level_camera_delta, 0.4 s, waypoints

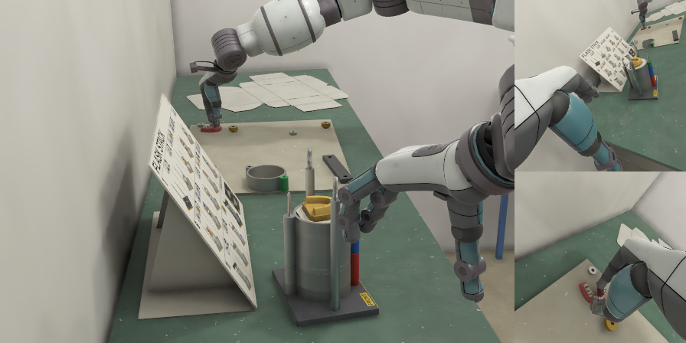R -148 572 1921, 0 100 3, -33 -3 94, 11, tips 21 36 153, 23 80 155, 9 54 93. L 154 358 669, -4 97 23, 69 19 -70, 119, tips 22 14 152, 30 -130 154, 6 -130 154. Base. Camera 620, -1 36 93, 100 4 0

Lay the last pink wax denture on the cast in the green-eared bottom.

R500513500500500500501t500500500i500500500m500500499 B500500500
